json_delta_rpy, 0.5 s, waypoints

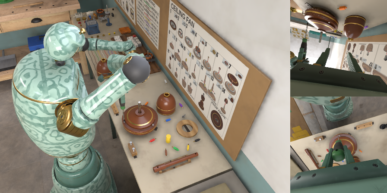R 310 -33 237, 1 -4 -100, 4 100 -4, 31. L 500 178 184, 10 -95 -30, 99 10 0, 55. Base. Camera 104 -901 1103, 25 67 -70, 93 -36 -1

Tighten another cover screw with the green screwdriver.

{"right": {"position": {"x": -0.5, "y": 2.4, "z": 0.1}, "rotation": {"roll": 1.0, "pitch": 2.4, "yaw": 60.8}, "grip": 0.20}, "left": {"position": {"x": 0.0, "y": -0.1, "z": -0.2}}, "base": {"forward": 0.0, "left": 0.1, "turn_left": 0.0}}
